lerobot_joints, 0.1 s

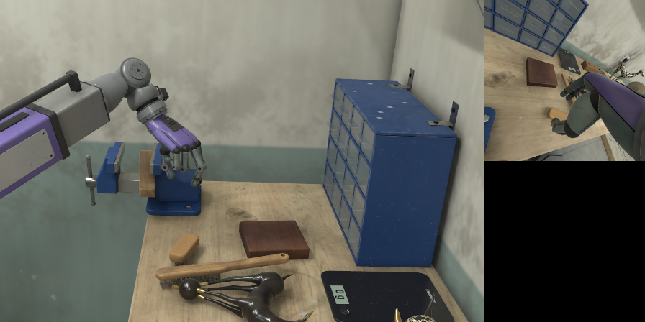R joints -3 107 91 -39 -96 72, 643 -81 1031, 3 -5 -100, 23 -97 5, 48, tips 15 16 122, 23 79 123, 6 79 123, -9 32 78, -18 33 70. Torso joints 563. Camera -183 -943 1554, 71 60 -37, 67 -74 6
{"j1.pos": -3.3, "j2.pos": 106.6, "j3.pos": 91.2, "j4.pos": -39.3, "j5.pos": -95.6, "j6.pos": 72.2, "grip.pos": 52, "thumb_x.pos": 15.4, "thumb_y.pos": 15.8, "thumb_z.pos": 121.5, "index_x.pos": 23.3, "index_y.pos": 79.0, "index_z.pos": 123.1, "middle_x.pos": 6.1, "middle_y.pos": 79.3, "middle_z.pos": 122.9, "ring_x.pos": -8.6, "ring_y.pos": 31.6, "ring_z.pos": 78.4, "little_x.pos": -18.3, "little_y.pos": 32.6, "little_z.pos": 70.3, "t1.pos": 562.8}

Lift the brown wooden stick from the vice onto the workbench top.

{"j1.pos": -6.8, "j2.pos": 107.1, "j3.pos": 80.2, "j4.pos": -37.3, "j5.pos": -93.4, "j6.pos": 66.8, "grip.pos": 52, "thumb_x.pos": 14.9, "thumb_y.pos": 16.4, "thumb_z.pos": 121.5, "index_x.pos": 23.3, "index_y.pos": 78.7, "index_z.pos": 123.1, "middle_x.pos": 6.0, "middle_y.pos": 79.1, "middle_z.pos": 122.8, "ring_x.pos": -8.9, "ring_y.pos": 30.8, "ring_z.pos": 77.1, "little_x.pos": -17.7, "little_y.pos": 32.1, "little_z.pos": 70.0, "t1.pos": 562.8}
